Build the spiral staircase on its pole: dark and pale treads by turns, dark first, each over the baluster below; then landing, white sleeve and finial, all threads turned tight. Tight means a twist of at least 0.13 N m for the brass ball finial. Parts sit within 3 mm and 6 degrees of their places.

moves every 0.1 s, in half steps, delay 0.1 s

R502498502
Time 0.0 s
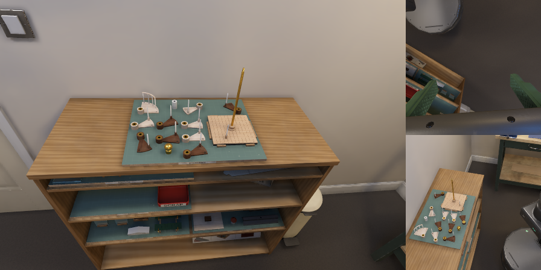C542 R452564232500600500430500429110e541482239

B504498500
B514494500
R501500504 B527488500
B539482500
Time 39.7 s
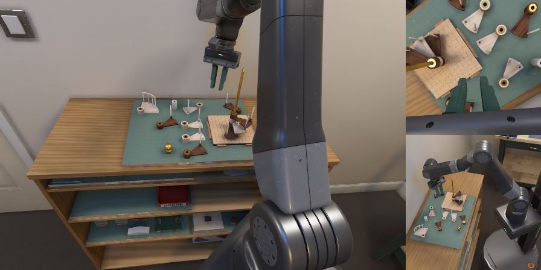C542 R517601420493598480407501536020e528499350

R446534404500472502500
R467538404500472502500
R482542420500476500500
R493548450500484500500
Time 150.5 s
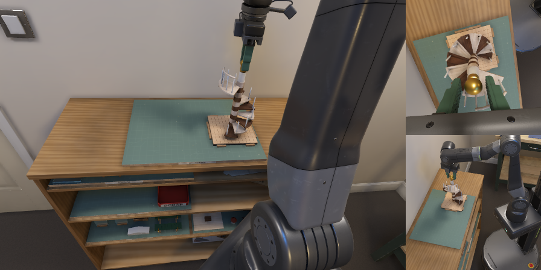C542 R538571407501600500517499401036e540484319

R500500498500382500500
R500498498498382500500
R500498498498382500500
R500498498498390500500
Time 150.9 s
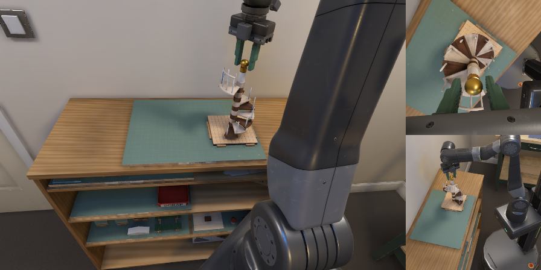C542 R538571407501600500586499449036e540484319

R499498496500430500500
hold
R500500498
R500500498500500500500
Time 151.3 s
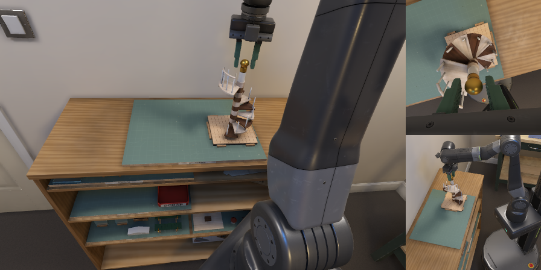C542 R538571407501600500599499489036e540483319

hold
R500498498500500500486
hold
hold
hold
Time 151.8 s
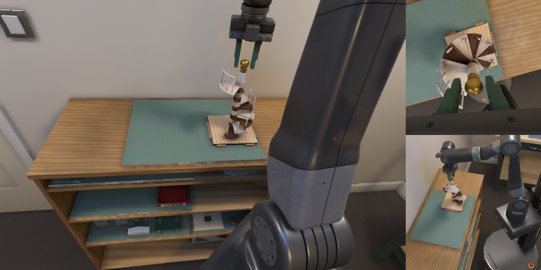C542 R538571407501600500599499489036e540484319

hold
hold
R500500498500508500500
R500500498500548500500
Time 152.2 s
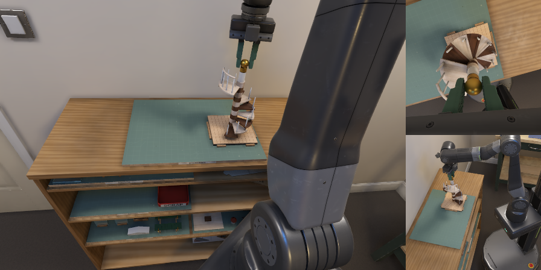C542 R538571407501600500599499489025e540484319

R500500498502592500500
R500500498502614500500
R500500498502618500500
R500500498502618500500
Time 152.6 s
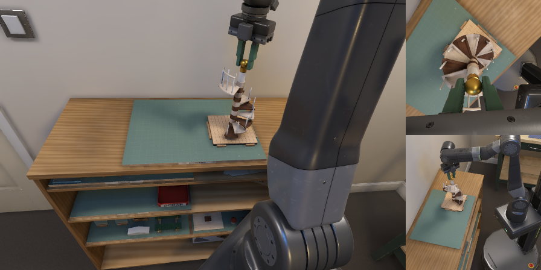C542 R538571407501600500563499422025e540484319

R500500498502618500500
R500500498502618500500
R500500498502618500500
R500500498502618500500
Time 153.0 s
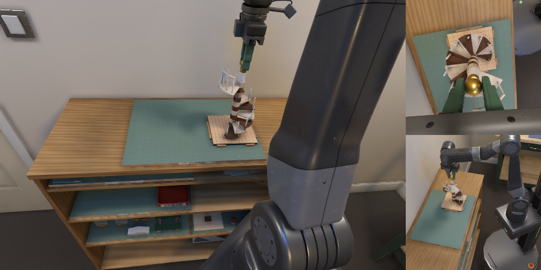C542 R538571407501600500481500402025e540484319

R500500498502618500500
R500500498502618500500
R500500498502618500500
R500500498502618500500
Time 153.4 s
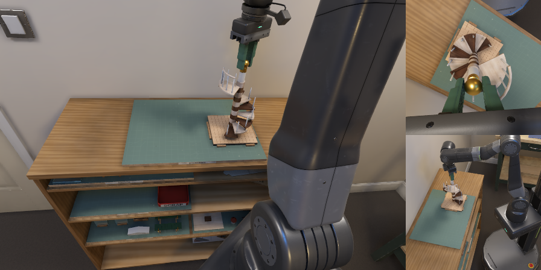C542 R538571407501600500412500452025e540484319

R500500498502618498500
R500500498502618498500
R500500498502618500500
R500500498502618500500
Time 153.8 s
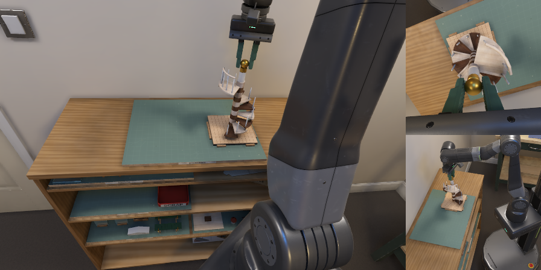C542 R538571407501600500407501536025e540484319

R500500498502618500500
R500500498502618500500
R500500498502618500500
R500500498502618500500
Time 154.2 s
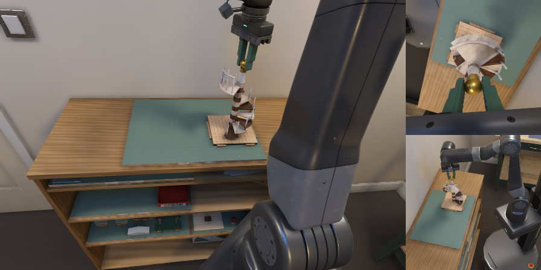C542 R538571407501600500458501591025e540484319

R500500498502618500500
R500500498502618500500
R500500498502618500500
R500500498502618500500
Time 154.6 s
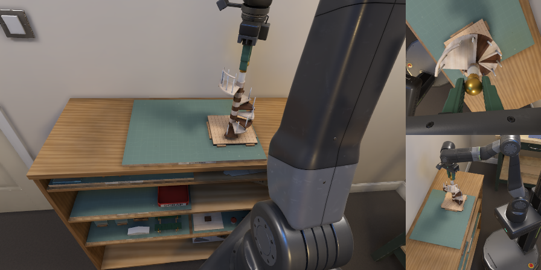C542 R538571407501600500543500590025e540484319

R500500498502610500500
R500498498502570500500
hold
hold
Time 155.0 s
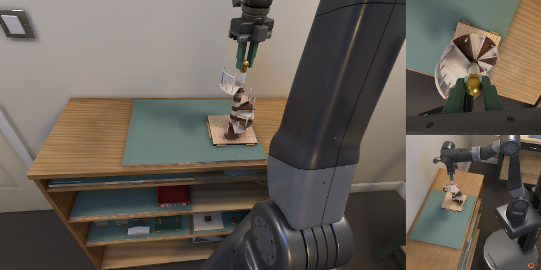C542 R538571407501600500588500548025e540484319

hold
R500498498500500498511
hold
hold
R500498498502500500500
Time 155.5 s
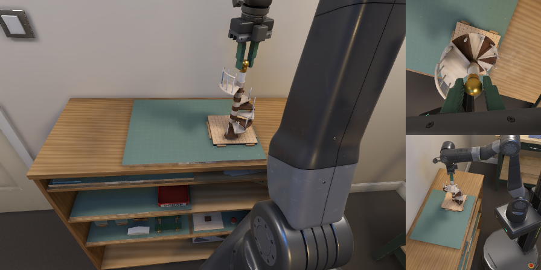C542 R538571407501600499588499547037e540484319

hold
hold
R500500498500474500500
R500500498498428500500
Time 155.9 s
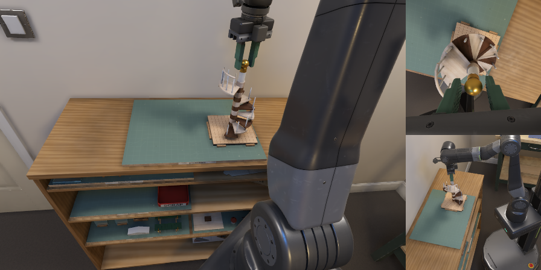C542 R538571407501600500585499553036e540484319

R500500498498394500500
R500498498498384500500
R499498496500382500500
R500498498500382502500
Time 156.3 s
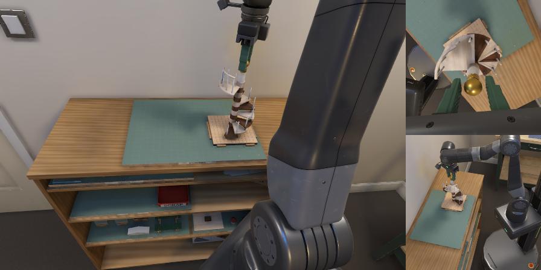C542 R538571407501600500519500598036e540484319

R500500498498382500500
R500500498498382500500
R500498498498382500500
R502498498498382500500
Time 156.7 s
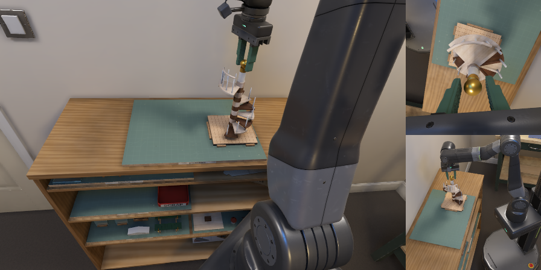C542 R538571407501600500437501577036e540484319

R500500498498382500500
R500500498500382500500
R500498498500382500500
R499498496498384500500
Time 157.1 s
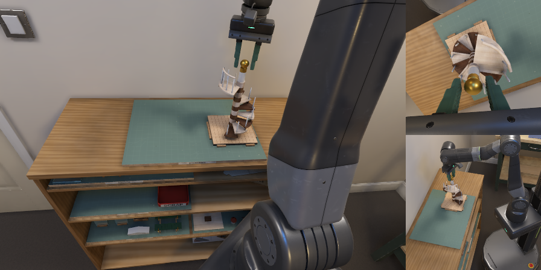C542 R538571407501600500400501501036e540484319

R499498496498384500500
R500498498498382500500
R500498498500382500500
R500500498500382500500
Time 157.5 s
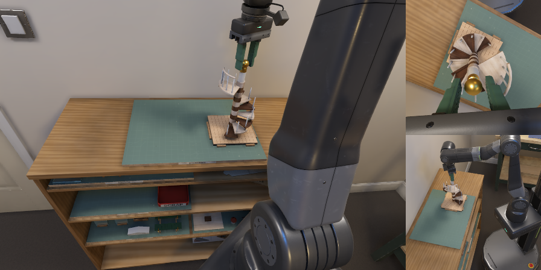C542 R538571407501600500435501424036e540484319

R500500498498382500500
R500498498498382500500
R500498498500382500500
R500498498500382500500
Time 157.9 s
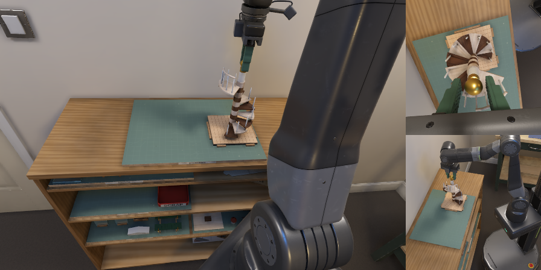C542 R538571407501600500516500401036e540484319

R500500498498382500500
R500500498498382500500
R500498498500382500500
R499498496500382500500
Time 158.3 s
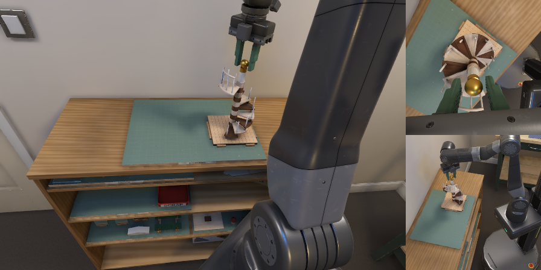C542 R538571407501600500586499449036e540484319

R499498496498408500500
R500500498498456500500
R500500500500488500500
hold
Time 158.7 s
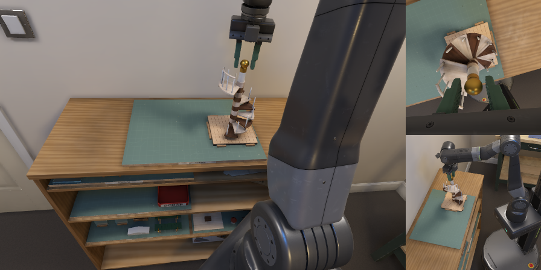C542 R538571407501600500599499489036e540484319

hold
R499498496500502500486
hold
hold
hold
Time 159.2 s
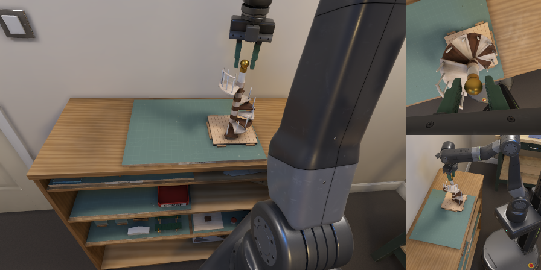C542 R538571407501600500599499488025e540484319

hold
hold
R500498498502524500500
R500500498502568500500
R500500498502598500500
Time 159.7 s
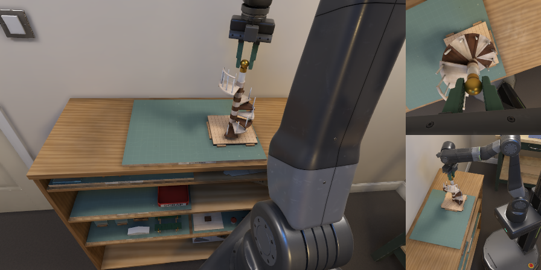C542 R538571407501600500597499475025e540484319

R500500498502608500500
R500500498502610500500
R500500498502612500500
R500500498502612500500
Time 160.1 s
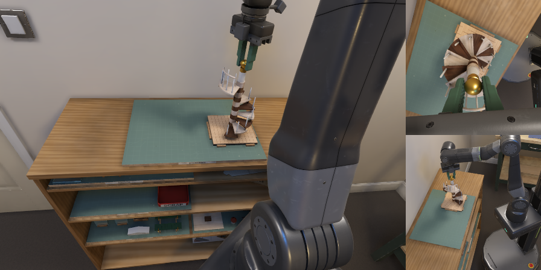C542 R538571407501600500550499413025e540484319

R500500498502610500500
R500500498502610500500
R500500498502610500500
R500500498502612500500
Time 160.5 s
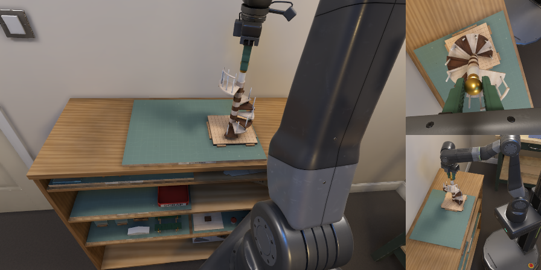C542 R538571407501600500461500408025e540484319

R500500498502612500500
R500500498502610500500
R500500498502610500500
R500500498502610500500
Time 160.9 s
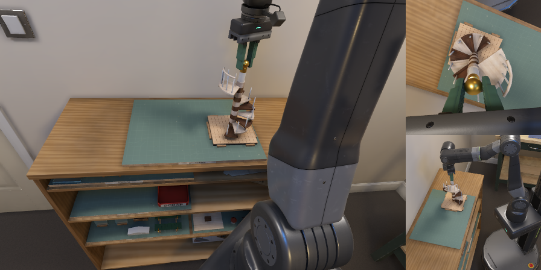C542 R538571407501600500410501457025e540484319

R500500498502610500500
R500500498502612500500
R500500498502612500500
R499500496502610500500
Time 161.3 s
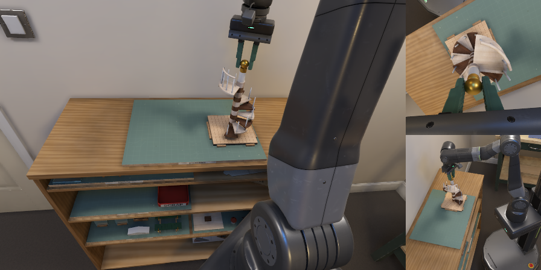C542 R538572407501600500407501537025e540484319

R499500496502610500500
R500500498502610500500
R500500498500612500500
R500500498500588500500
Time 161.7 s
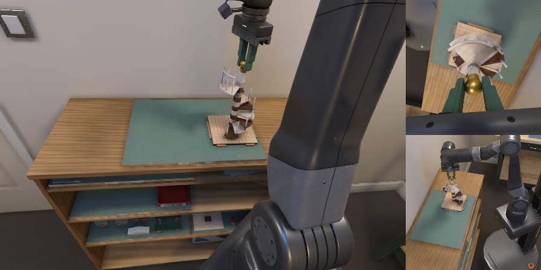C542 R538572407501600500463500593026e540484319

R500498498502544500500
hold
hold
R498498498500500500504
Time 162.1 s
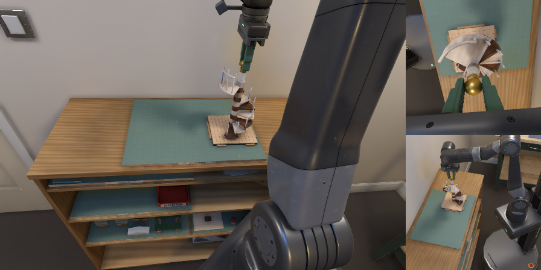C542 R538572407501600500492500600025e540484319

hold
hold
R500498498
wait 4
R500498498500506500500
R500498498500518500500
R500498498500530500500
R500498498500528500500
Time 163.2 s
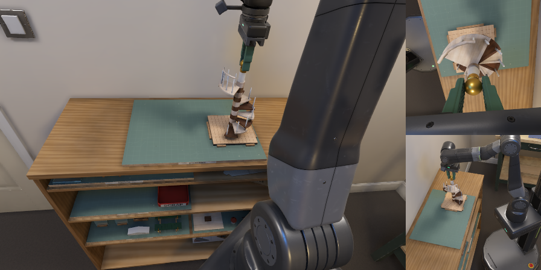C542 R538572407501600500500500600025e540484319

R500498498502520500500
R500500498502514500500
R500500498500510500500
R500500498500510500500
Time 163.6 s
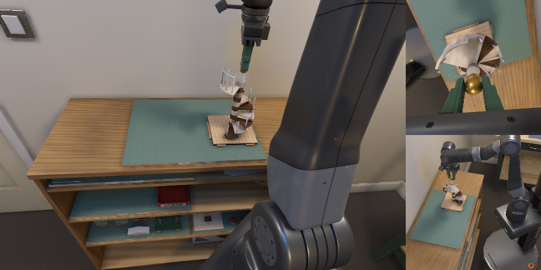C542 R538572407501600500513499599025e540484319

R500500498500512500500
R500498498500500500500
hold
hold
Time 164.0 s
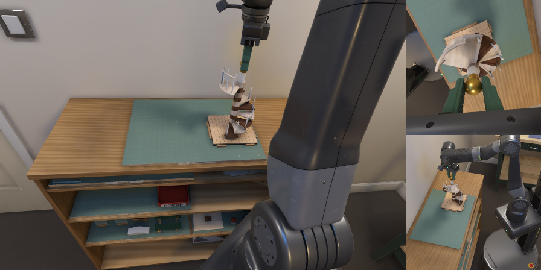C542 R538572407501600500517500599025e540484319

hold
hold
R500498498500500500514
hold
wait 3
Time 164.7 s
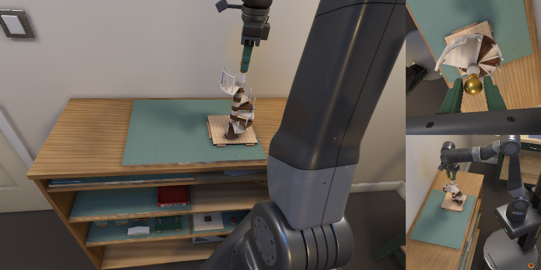C542 R538572407501600500516500599039e540484319

hold
hold
hold
R500500498500496500500
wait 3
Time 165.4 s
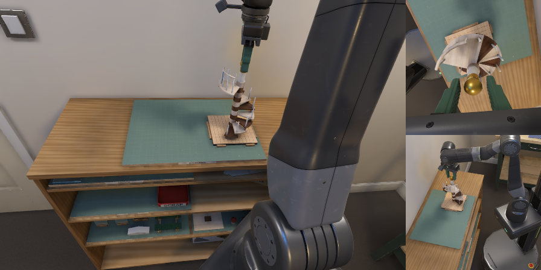C542 R538572407501600500515500599039e540484319

hold
hold
R499498496500500500493
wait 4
R500500498500500500493
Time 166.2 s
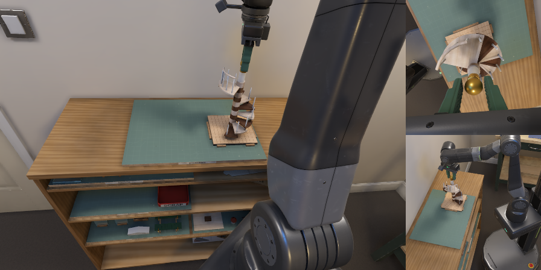C542 R538572407501600500515500599032e540484319

hold
R500498498500500500493
hold
hold
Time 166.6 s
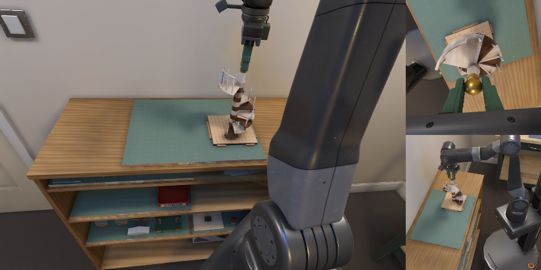C542 R538572407501600500515500599025e540484319

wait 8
R500498498500502500500
R500498498502510500500
R500498498502518500500
R500498498500520500500
R500498498500496500500
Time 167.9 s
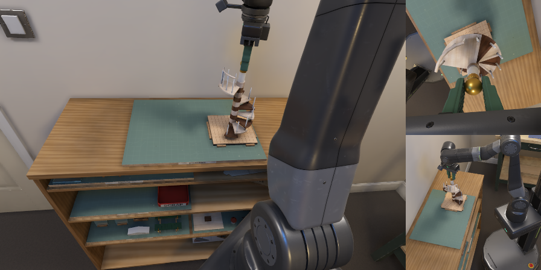C542 R538572407501600500522500598025e540484319

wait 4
R500498498500498500514
hold
hold
hold
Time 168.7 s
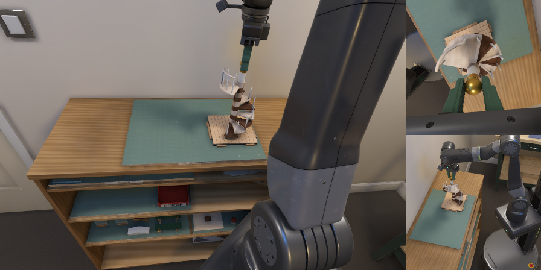C542 R538572407501600500519500598025e540484319

hold
hold
hold
R500474498500500500521
R499448496
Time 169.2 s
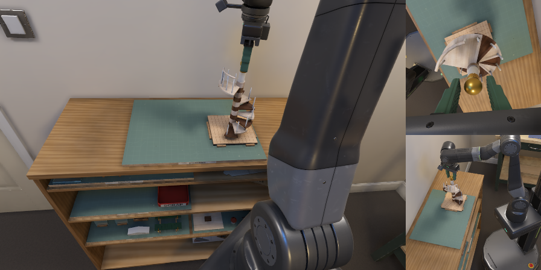C542 R538571407501600500519500598039e540484319

R501426492
R501418482
R503428457
R504446432
